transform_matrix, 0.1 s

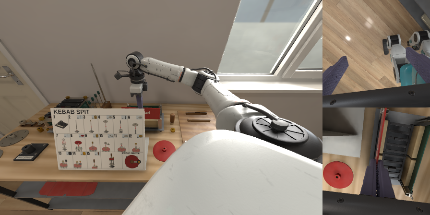R 507 -373 183, 2 2 -100, 61 -80 0, 3. L 248 279 365, 0 0 -100, 0 -100 0, 128. Base. Head -52 38. Camera 123 -68 561, 49 -62 -61, -79 -61 0
right matrix: 0.796 0.605 0.022 0.507 0.605 -0.796 0.016 -0.373 0.028 0.000 -1.000 0.183; gripper: 0.003
left matrix: 1.000 0.000 0.001 0.248 0.000 -1.000 -0.001 0.279 0.001 0.001 -1.000 0.365; gripper: 0.128
base: 0.000 0.000 0.000
head: -0.909 0.658

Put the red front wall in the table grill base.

right matrix: 0.796 0.605 0.001 0.508 0.605 -0.796 0.000 -0.372 0.001 0.001 -1.000 0.178; gripper: 0.000
left matrix: 1.000 0.000 0.001 0.248 0.000 -1.000 0.000 0.279 0.001 0.000 -1.000 0.365
